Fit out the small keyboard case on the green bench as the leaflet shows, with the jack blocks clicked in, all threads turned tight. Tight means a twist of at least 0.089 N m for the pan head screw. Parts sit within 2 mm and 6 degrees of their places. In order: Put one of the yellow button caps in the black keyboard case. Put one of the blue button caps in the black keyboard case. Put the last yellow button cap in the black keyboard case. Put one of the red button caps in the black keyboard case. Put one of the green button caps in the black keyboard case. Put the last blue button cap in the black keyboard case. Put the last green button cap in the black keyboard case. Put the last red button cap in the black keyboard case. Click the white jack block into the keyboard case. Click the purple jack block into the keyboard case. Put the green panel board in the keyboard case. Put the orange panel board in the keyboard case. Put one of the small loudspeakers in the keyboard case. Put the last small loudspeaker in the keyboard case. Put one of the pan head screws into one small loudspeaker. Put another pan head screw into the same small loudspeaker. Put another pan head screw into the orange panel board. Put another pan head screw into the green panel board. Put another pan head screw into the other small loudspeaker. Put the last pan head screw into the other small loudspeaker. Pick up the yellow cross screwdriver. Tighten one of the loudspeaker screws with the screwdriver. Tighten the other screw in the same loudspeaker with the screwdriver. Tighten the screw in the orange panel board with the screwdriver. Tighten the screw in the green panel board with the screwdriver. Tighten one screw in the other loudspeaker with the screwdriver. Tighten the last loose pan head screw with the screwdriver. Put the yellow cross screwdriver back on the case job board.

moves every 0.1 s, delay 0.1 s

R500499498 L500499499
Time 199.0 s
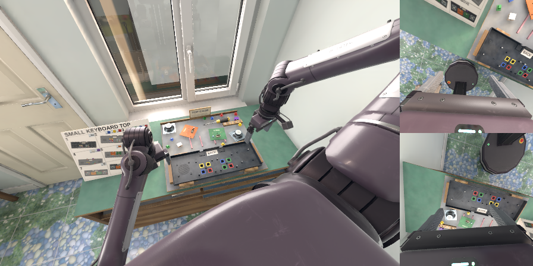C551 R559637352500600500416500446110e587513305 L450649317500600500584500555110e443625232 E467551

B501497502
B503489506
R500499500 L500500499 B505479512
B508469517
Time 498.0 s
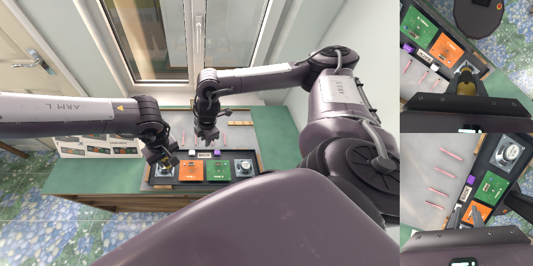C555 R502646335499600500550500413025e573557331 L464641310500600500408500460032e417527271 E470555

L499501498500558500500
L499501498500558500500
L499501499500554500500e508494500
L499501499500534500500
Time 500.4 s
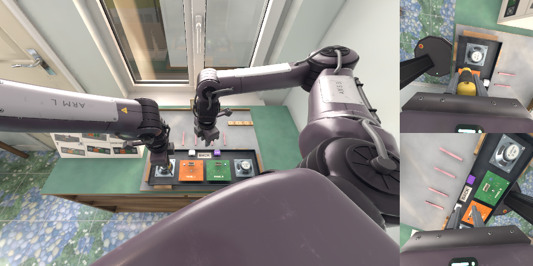C555 R502646335499600500550500413025e572557331 L463642310500600500494500600032e423521270 E470555

L499501499500528500500e498505502
L500501499500520500500
L500501499500507500500
hold
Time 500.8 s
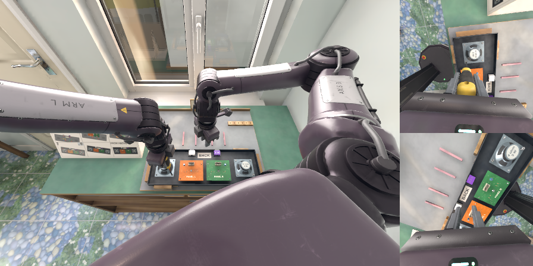C555 R502646335499600500550500413025e572558331 L463642310500600500521500598032e422522270 E470555

hold
L500501498500506500500
L500501498500510500500
L499501498500507500500
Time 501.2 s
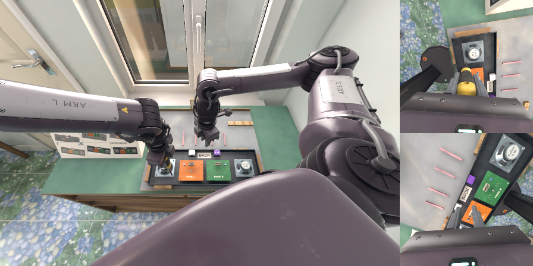C555 R502646335499600500550500413025e572558331 L463642310500600500527500596032e423521270 E470555

L499501498500503500500
hold
hold
L500500498500497500500
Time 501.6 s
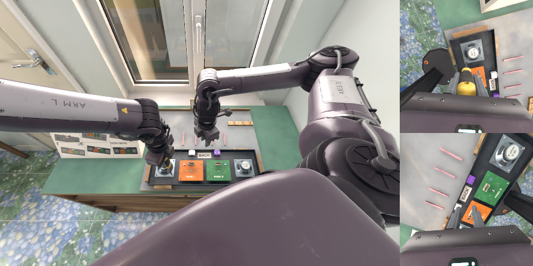C555 R502646335499600500550500413025e572558331 L463642310500600500531500595032e423521270 E470555

L500498498500495500500
L500492499500495500500
L499485499500495500500
L498481500500487500500
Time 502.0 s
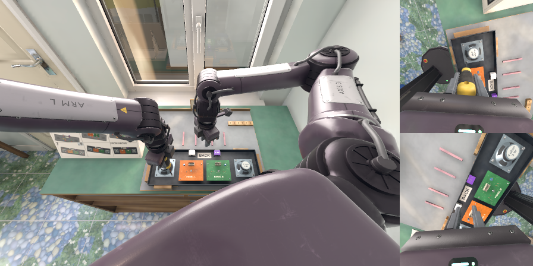C555 R502646335499600500550500413025e573557331 L463640310500600500525500597032e422519269 E470555

L496481502500476500500
L494483505500464500500
L492487507500454500500
L492490507501450500500
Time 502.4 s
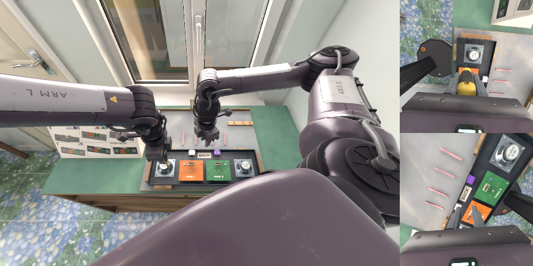C555 R502646335499600500550500413025e572558331 L461632312500600500483500598032e417520267 E470555

L492493507501449500500
L492494507500449500500
L492496506500449500500e493512502
L492497506500449500500
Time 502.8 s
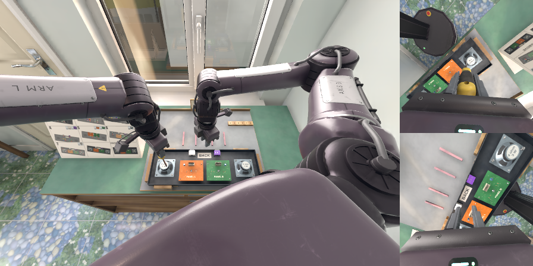C555 R502646335499600500550500413025e573558331 L458629316500600500418500558032e412525267 E470555

L492497507500449500500
L492498507500449500500
L492499506501449500500
L492500506501449501500
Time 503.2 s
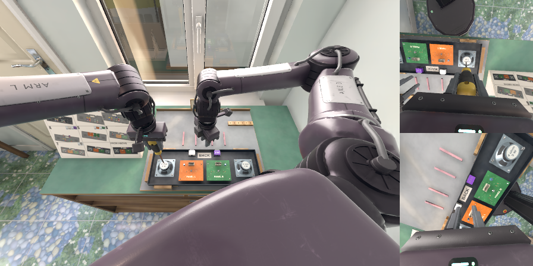C555 R502646335499600500550500413025e573557331 L454629320500600500401500484032e408532268 E470555

L492501506500449501500e499511503
L492502506500449500500e502505503
L492502507500449500500e501505502
L492503507500449500500e502506503
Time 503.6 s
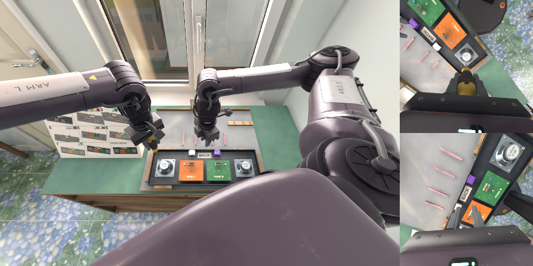C555 R502646335499600500550500413025e573558331 L451630323500600500442500419032e407535268 E470555

L492505506500450500500e502506503
L493507505501454500500e500511503
L494508505501459500500e501509503
L494509504500466500500e505504504
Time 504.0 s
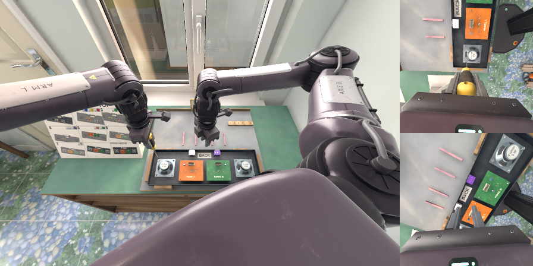C555 R502646335499600500550500413025e573557331 L448633326500600500510500401032e407538269 E470555

L495510503500473500500
L498510501500483500500
L499508499500492500500
L500504499
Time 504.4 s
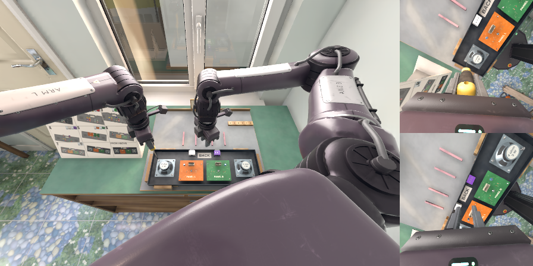C555 R502646335499600500550500413025e573557331 L446637328500600500544500410032e408541270 E470555

L500501498501499500500
L500499498
hold
hold
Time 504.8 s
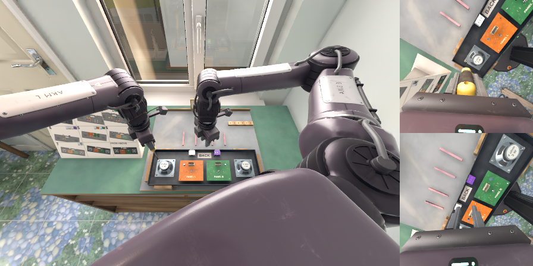C555 R502646335499600500550500413025e573557331 L446638328500600500545500411032e407542270 E470555

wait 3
L499502499
L499504499499501500500
L500505499
L500505499
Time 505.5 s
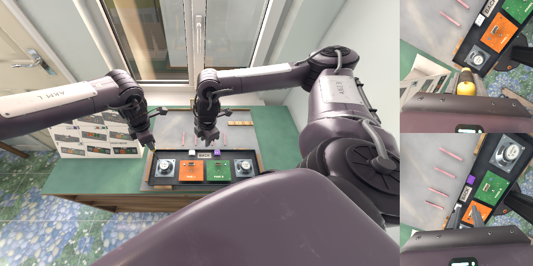C555 R502646335499600500550500413025e573557331 L446639328500600499544499410032e408543271 E470555

L499504498
L499502498
hold
hold
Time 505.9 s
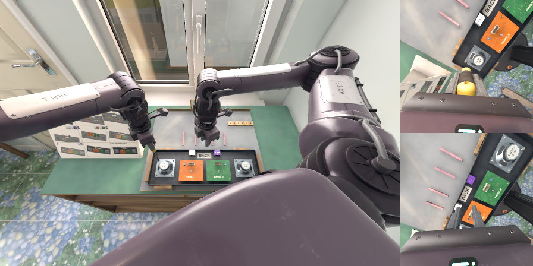C555 R502646335499600500550500413025e573558331 L446641328500600500544500410032e408543271 E470555

hold
L499501498500523500500
L500501497500546500500e506488501
L500502497500555500500
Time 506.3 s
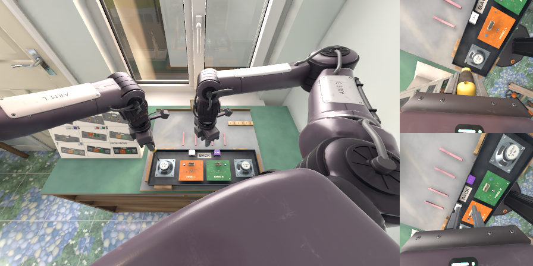C555 R502646335499600500550500413025e573558331 L446641328500600500512500401032e409541271 E470555

L500502497500556500500
L499502497500556500500e511485502
L499502498500556500500
L499502498500556500500
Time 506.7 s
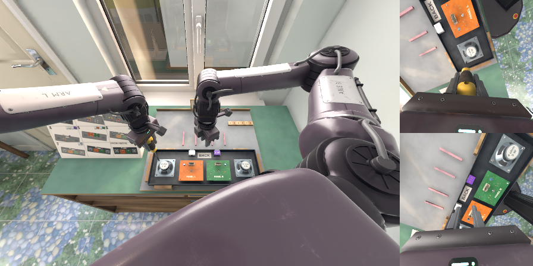C555 R502646335499600500550500413025e572558331 L446641328500600499434500425032e413534271 E470555

L499502498500556500500
L499502498500556500500e506495501
L499502498501555500500e502500501
L498502498500555500500e501502501
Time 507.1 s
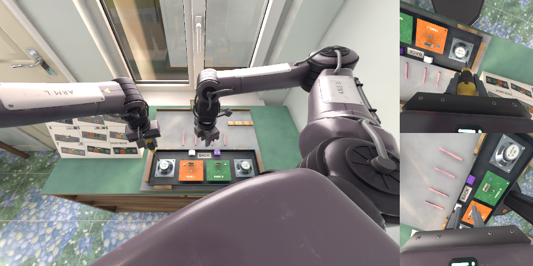C555 R502646335499600500550500413025e572558331 L445641328500600500400500498032e415530271 E470555

L498502499500556499500e501503501
L499502499500556500500e499505501
L499502499500556500500e501504502
L499502499500556500500e502502502
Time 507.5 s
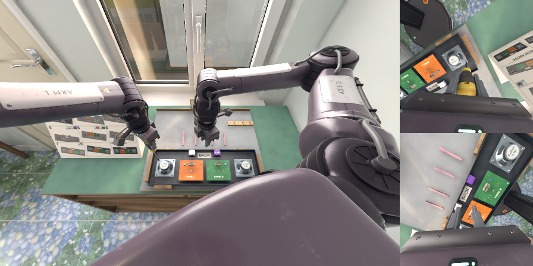C555 R502646335499600500550500413025e573558331 L445641328500600500432500573032e415530271 E470555

L499502499500556499500e502503502
L500502499500555500500e502503502
L500502499500555500500e504501502
L500502500500556500500
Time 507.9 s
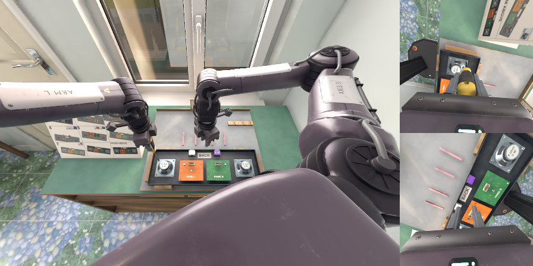C555 R502646335499600500550500413025e573558331 L445641328500600500508500600032e416530271 E470555

L500501499500553499500
L500498499500533500500
L500494499500508500500
L500494498500479500500
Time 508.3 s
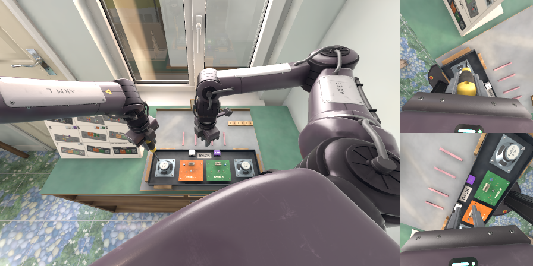C555 R502646335499600500550500413025e573557331 L445640329500600500554500584032e419526271 E470555

L500497497500457500500
L499499497500448500500
L499499498500447500500
L499499498500447500500
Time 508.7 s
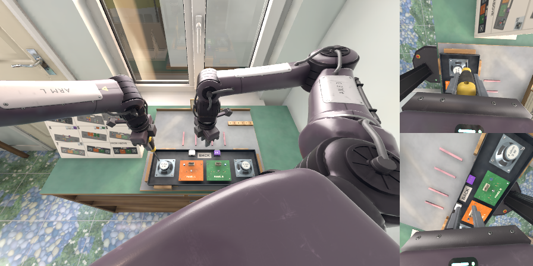C555 R502646335499600500550500413025e573557331 L445640328500600499484501599032e414531271 E470555

L500499498500447501500
L501499498500446501500
L501499498501446500500
L500499497501446500500
